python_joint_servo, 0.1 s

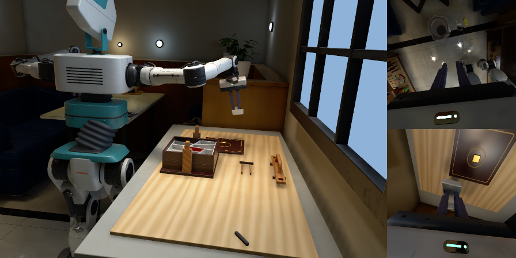R joints 82 128 -73 104 -86 79 -24, 215 -677 192, 29 -19 -94, 0 98 -20, 16. L joints 84 62 -67 113 -86 108 49, 407 294 183, 1 0 -100, -5 -100 0, 28. Torso joints 353. Base. Camera -1347 -648 519, 95 12 -27, 13 -99 4
right.servo_j([1.428, 2.240, -1.283, 1.822, -1.506, 1.375, -0.419])
right.gripper.move(0.016)
left.servo_j([1.466, 1.075, -1.162, 1.975, -1.496, 1.878, 0.851])
left.gripper.move(0.028)
torso.move(0.353)
base.move(0.000, 0.000, 0.000)

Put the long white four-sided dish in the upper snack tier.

right.servo_j([1.428, 2.241, -1.282, 1.823, -1.506, 1.376, -0.420])
right.gripper.move(0.023)
left.servo_j([1.466, 1.076, -1.161, 1.976, -1.495, 1.878, 0.851])
base.move(-0.010, 0.000, 0.000)
